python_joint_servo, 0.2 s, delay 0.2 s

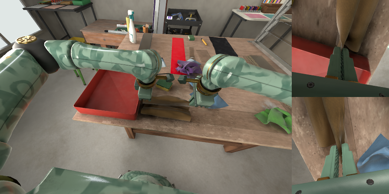R joints 91 44 -81 122 110 -114 24, 470 -162 119, 20 0 -98, 98 0 20, 8. L joints 103 22 -94 111 109 -103 32, 473 44 120, 21 -1 -98, -98 1 -21, 2. Torso joints 243. Base. Head 8 52. Camera 182 10 490, 61 9 -79, 14 -99 0
right.servo_j([1.588, 0.760, -1.409, 2.128, 1.922, -1.985, 0.421])
right.gripper.move(0.008)
left.servo_j([1.799, 0.387, -1.646, 1.944, 1.909, -1.804, 0.557])
left.gripper.move(0.002)
torso.move(0.243)
base.move(0.000, 0.000, 0.000)
head.move(0.139, 0.906)

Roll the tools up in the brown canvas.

right.servo_j([1.573, 0.796, -1.430, 2.254, 1.860, -1.975, 0.506])
right.gripper.move(0.007)
left.servo_j([1.807, 0.390, -1.682, 2.059, 1.851, -1.801, 0.677])
left.gripper.move(0.001)
